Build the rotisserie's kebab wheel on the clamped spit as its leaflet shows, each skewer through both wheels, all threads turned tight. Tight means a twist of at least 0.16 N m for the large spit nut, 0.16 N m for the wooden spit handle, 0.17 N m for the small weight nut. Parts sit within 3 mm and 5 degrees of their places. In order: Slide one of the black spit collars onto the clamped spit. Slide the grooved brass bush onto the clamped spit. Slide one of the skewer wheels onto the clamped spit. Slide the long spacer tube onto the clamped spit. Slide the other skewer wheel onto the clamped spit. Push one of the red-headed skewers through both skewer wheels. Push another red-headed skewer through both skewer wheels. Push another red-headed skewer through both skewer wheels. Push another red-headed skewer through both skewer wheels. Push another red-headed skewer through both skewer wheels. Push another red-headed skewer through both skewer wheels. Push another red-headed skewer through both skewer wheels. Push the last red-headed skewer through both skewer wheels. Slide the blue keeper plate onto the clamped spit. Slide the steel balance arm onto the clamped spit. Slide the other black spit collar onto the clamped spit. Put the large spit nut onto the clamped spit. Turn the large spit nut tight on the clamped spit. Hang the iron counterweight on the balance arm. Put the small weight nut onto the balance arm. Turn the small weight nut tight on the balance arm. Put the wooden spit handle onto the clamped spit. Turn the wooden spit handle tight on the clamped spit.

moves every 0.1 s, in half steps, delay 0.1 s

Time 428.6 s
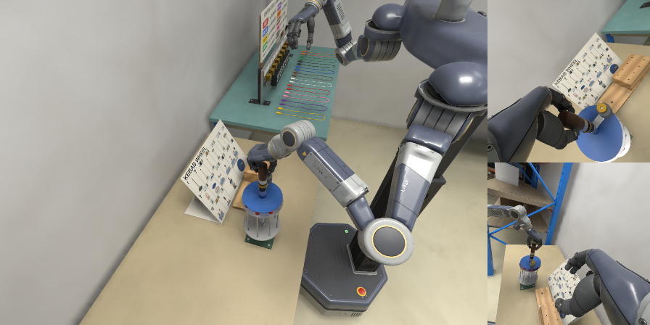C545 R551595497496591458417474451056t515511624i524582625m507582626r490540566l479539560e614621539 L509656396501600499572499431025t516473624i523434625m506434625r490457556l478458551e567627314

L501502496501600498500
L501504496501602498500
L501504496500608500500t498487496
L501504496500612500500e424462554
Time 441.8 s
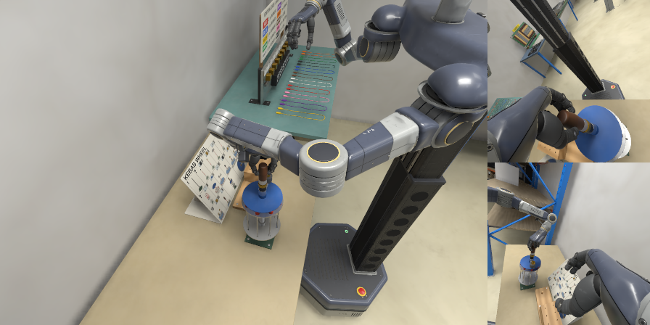C545 R551595496496591458417474451056t515511624i524582625m507582626r490540566l479539560e614621539 L509657396500600500404500473024t515473624i524434625m505434625r490457556l478459551e535596339

L501496498500482500500t500501500i500499500m500499500
L501498498499446502500t500502500i500498500m500498500e522506456
L501500498500412500500t500503500i500497500m500497500e539510429
L502500497500396500500t500504500i499496500m500496500r500500501l500500501e554512413
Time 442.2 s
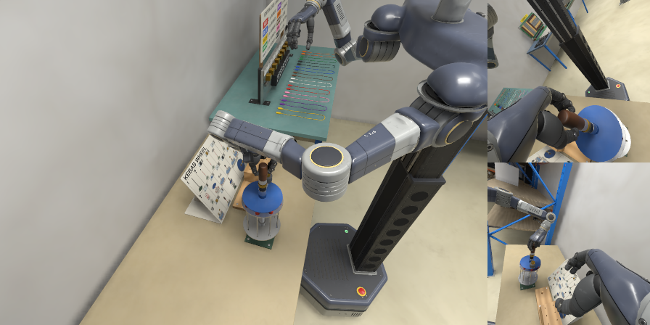C545 R551595497497591458417474451056t515511624i524582625m507582626r490540566l479539560e614621539 L509656396500600500411499455028t514475624i525432625m505432626r490457556l478459551e537596335

L504500495502392501500i499496500r500501502l500500503e564508410
L504498495502392501500i499498500r500502506l500501503e566496417
L504498498502396501500m501499500r500501504l501502505
L504498501503406500500l501501503e552474447
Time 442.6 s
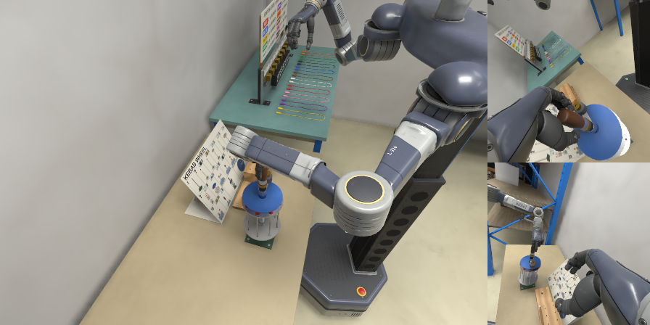C545 R551595496496591458417474451056t515511624i524582625m507582626r490540566l479539560e614621539 L508657395500600499470499404036t514478624i524427626m506428626r490458559l478459553e549597316

L503498502503414500500t501501500r501502503l500500503e532436467
L503500500500426500500r501502503l500500502
L503500500500438500500r500501503
L503498500502446501500r500499503l501501502e495420516
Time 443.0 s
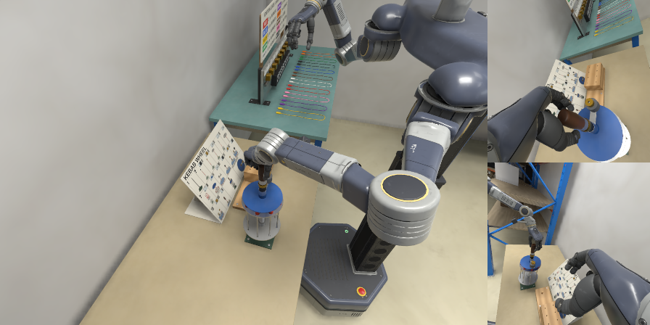C545 R551596496497591458417474451056t515511624i524582625m507582626r490540566l479539560e614621539 L509657395500600499535499406037t515479624i524427626m506427626r490461563l478460558e557585308

L506498499500450500500r500499501e493442515
L506498499500450500500r500499501e496494505
L504500501500442500500e495546496
L501500498500436500500
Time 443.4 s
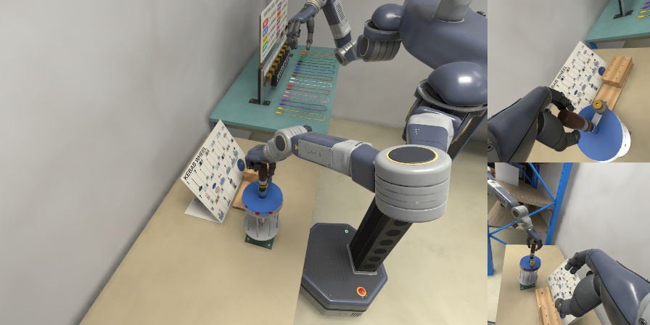C545 R551596497497591458417474451056t515511624i524582625m507582626r490540566l479539560e614621539 L509657396500600499568499427037t515479624i524427626m506427626r490460566l479461559e556575310

L500498497500432500500
L500498500500416500500
L500498500499400502500e440550562
L500498500499392502500e428538583
